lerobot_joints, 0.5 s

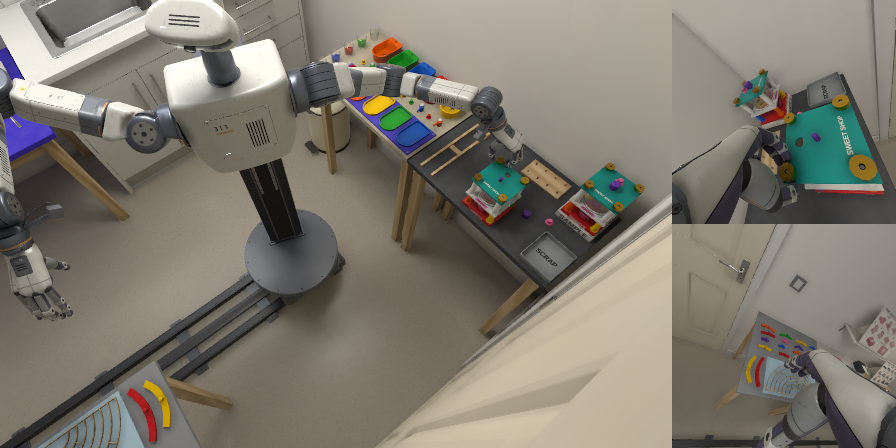R joints 41 123 -40 119 109 -46 8, 390 -487 405, 0 0 -100, 100 0 0, 96, tips 15 -12 123, 21 106 124, 4 106 125, -13 107 122, -28 104 102. L joints -38 46 61 91 51 -65 8, 263 749 164, -1 0 -100, -70 -71 1, 33, tips 15 -23 125, 24 -70 125, 6 -70 125, -10 -40 65, -21 -39 58. Torso joints 788. Base. Camera 891 60 1276, -46 9 -88, 30 95 -6
{"right_j1.pos": 41.0, "right_j2.pos": 123.0, "right_j3.pos": -40.3, "right_j4.pos": 119.3, "right_j5.pos": 109.1, "right_j6.pos": -46.3, "right_j7.pos": 8.1, "right_grip.pos": 100, "right_thumb_x.pos": 14.9, "right_thumb_y.pos": -12.0, "right_thumb_z.pos": 123.1, "right_index_x.pos": 21.1, "right_index_y.pos": 105.6, "right_index_z.pos": 124.2, "right_middle_x.pos": 3.9, "right_middle_y.pos": 106.3, "right_middle_z.pos": 125.3, "right_ring_x.pos": -12.6, "right_ring_y.pos": 106.7, "right_ring_z.pos": 121.6, "right_little_x.pos": -28.1, "right_little_y.pos": 104.4, "right_little_z.pos": 102.2, "left_j1.pos": -37.9, "left_j2.pos": 45.7, "left_j3.pos": 60.8, "left_j4.pos": 91.1, "left_j5.pos": 50.8, "left_j6.pos": -65.4, "left_j7.pos": 8.3, "left_grip.pos": 34, "left_thumb_x.pos": 15.2, "left_thumb_y.pos": -22.8, "left_thumb_z.pos": 124.5, "left_index_x.pos": 24.0, "left_index_y.pos": -70.4, "left_index_z.pos": 125.0, "left_middle_x.pos": 5.9, "left_middle_y.pos": -70.4, "left_middle_z.pos": 124.8, "left_ring_x.pos": -9.8, "left_ring_y.pos": -40.4, "left_ring_z.pos": 64.9, "left_little_x.pos": -21.2, "left_little_y.pos": -39.2, "left_little_z.pos": 58.4, "t1.pos": 788.4, "forward.pos": 0.0, "left.pos": 0.0, "turn_left.pos": 0.0}

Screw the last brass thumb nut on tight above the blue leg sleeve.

{"right_j1.pos": 41.1, "right_j2.pos": 123.1, "right_j3.pos": -40.4, "right_j4.pos": 119.3, "right_j5.pos": 109.1, "right_j6.pos": -46.3, "right_j7.pos": 8.0, "right_grip.pos": 100, "right_thumb_x.pos": 14.9, "right_thumb_y.pos": -12.0, "right_thumb_z.pos": 123.1, "right_index_x.pos": 21.1, "right_index_y.pos": 105.6, "right_index_z.pos": 124.3, "right_middle_x.pos": 3.9, "right_middle_y.pos": 106.3, "right_middle_z.pos": 125.3, "right_ring_x.pos": -12.6, "right_ring_y.pos": 106.7, "right_ring_z.pos": 121.6, "right_little_x.pos": -28.2, "right_little_y.pos": 104.3, "right_little_z.pos": 102.2, "left_j1.pos": -23.0, "left_j2.pos": 47.1, "left_j3.pos": 47.8, "left_j4.pos": 94.3, "left_j5.pos": 15.9, "left_j6.pos": -91.8, "left_j7.pos": 64.4, "left_grip.pos": 24, "left_thumb_x.pos": 15.2, "left_thumb_y.pos": -29.0, "left_thumb_z.pos": 124.6, "left_index_x.pos": 24.0, "left_index_y.pos": -66.4, "left_index_z.pos": 126.0, "left_middle_x.pos": 5.9, "left_middle_y.pos": -66.4, "left_middle_z.pos": 125.8, "left_ring_x.pos": -9.8, "left_ring_y.pos": -40.2, "left_ring_z.pos": 65.7, "left_little_x.pos": -20.8, "left_little_y.pos": -39.1, "left_little_z.pos": 59.0, "t1.pos": 788.4, "forward.pos": 0.0, "left.pos": 0.0, "turn_left.pos": 0.0}
